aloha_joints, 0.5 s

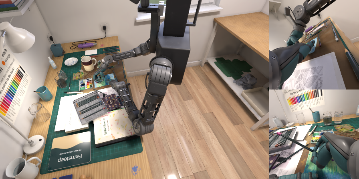R joints 30 25 -43 85 69 -45 20, 557 2 773, -24 67 -70, 95 33 -1, 0, tips 17 37 105, 19 53 108, 7 45 63, -10 43 56. L joints 8 29 -48 115 14 -46 14, 424 -3 726, 19 -18 -97, -71 66 -26, 21, tips 55 -104 75, 24 -134 108, 5 -146 109, -15 -135 107. Torso joints 369. Base. Camera 23 804 1678, 18 -64 -75, -98 -22 -5
[0.136, 0.505, -0.838, 1.999, 0.252, -0.799, 0.239, 0.22, 0.055, -0.104, 0.075, 0.024, -0.134, 0.108, 0.005, -0.146, 0.109, -0.015, -0.135, 0.107, 0.520, 0.428, -0.756, 1.481, 1.203, -0.784, 0.349, 0.00, 0.017, 0.037, 0.105, 0.019, 0.053, 0.108, 0.007, 0.045, 0.063, -0.010, 0.043, 0.056, 0.369, 0.000, 0.000, 0.000]

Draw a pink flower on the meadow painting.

[0.149, 0.498, -0.849, 1.981, 0.266, -0.850, 0.236, 0.06, 0.055, -0.104, 0.075, 0.024, -0.124, 0.115, 0.004, -0.144, 0.111, -0.015, -0.132, 0.110, 0.536, 0.426, -0.752, 1.478, 1.208, -0.798, 0.354, 0.00, 0.019, 0.054, 0.094, 0.022, 0.039, 0.099, 0.007, 0.045, 0.063, -0.010, 0.043, 0.056, 0.368, 0.000, 0.000, 0.000]
